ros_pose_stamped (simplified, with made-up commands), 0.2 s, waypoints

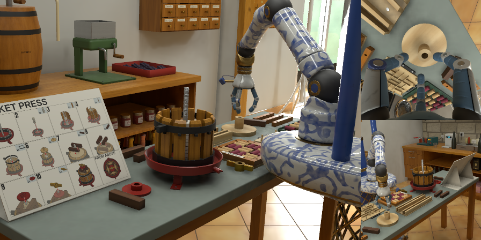R 507 -278 106, 0 0 -100, 19 -98 0, 59, tips 0 -38 146, 33 19 147, -33 19 147. Base. Camera -478 1491 572, 57 -78 -25, -80 -60 4
pose: {position: {x: 0.5071, y: -0.2784, z: 0.1058}, orientation: {x: -0.996, y: -0.094, z: 0.002, w: 0.001}}
gripper: {position: 0.0594}
thumb: {thumb_x: 0.0000, thumb_y: -0.0377, thumb_z: 0.1463}
index: {index_x: 0.0328, index_y: 0.0186, index_z: 0.1468}
middle: {middle_x: -0.0326, middle_y: 0.0190, middle_z: 0.1468}
base: {forward: 0.0000, left: 0.0000, turn_left: 0.000}

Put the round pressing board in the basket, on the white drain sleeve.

pose: {position: {x: 0.5071, y: -0.2773, z: 0.1062}, orientation: {x: -0.996, y: -0.094, z: 0.002, w: 0.000}}
gripper: {position: 0.0600}
thumb: {thumb_x: 0.0000, thumb_y: -0.0379, thumb_z: 0.1463}
index: {index_x: 0.0331, index_y: 0.0194, index_z: 0.1462}
middle: {middle_x: -0.0327, middle_y: 0.0187, middle_z: 0.1461}
base: {forward: 0.0040, left: -0.0132, turn_left: 0.000}
